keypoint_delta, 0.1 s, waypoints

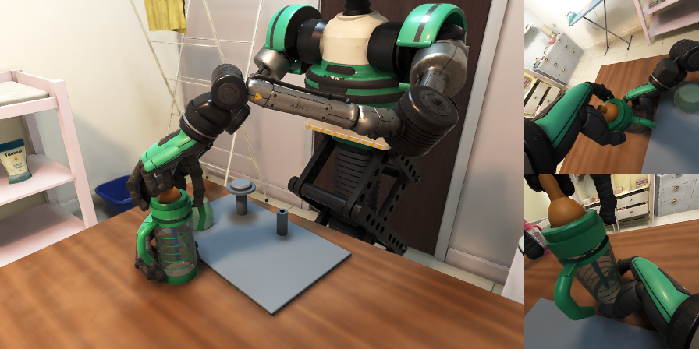R -162 438 553, 54 62 -57, -72 0 -69, 59, tips 15 10 124, 24 84 126, 6 84 125, -11 42 56, -22 42 51. L -156 303 550, -1 100 1, 100 1 1, 73, tips 15 -3 124, 24 -91 125, 6 -91 126, -10 -43 58, -22 -41 53. Base. Camera 461, 0 42 91, 100 1 0

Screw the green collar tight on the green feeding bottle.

R500499500490501490511501510t502538492i498481498m500481496r500500500l501499502 L499500500498499531499499472t500501500i500500500m500500500r500501504l501501503 B500500500
